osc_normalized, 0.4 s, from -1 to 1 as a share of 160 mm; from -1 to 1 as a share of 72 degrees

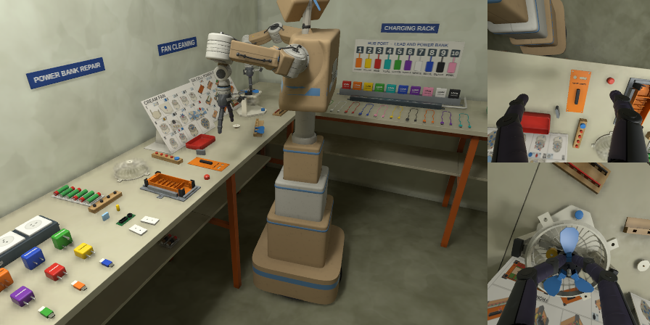R 445 -480 1002, -6 3 -100, -30 95 5, 7, tips 0 -12 146, 0 12 147. L 315 277 1049, 1 0 -100, 0 100 0, 126, tips 0 75 146, 0 -74 147. Base. Camera -251 1601 1587, 31 -84 -46, -94 -33 -4

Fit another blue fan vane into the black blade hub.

[0.000, 0.000, 0.000, 0.000, 0.000, 0.000, 0.83, 0.000, -0.055, 0.017, 0.000, 0.082, 0.027, 0.000, 0.000, 0.000, 0.000, 0.000, 0.000, -1.00, 0.000, 0.000, 0.000, 0.000, 0.000, 0.000, 0.000, 0.000, 0.000]
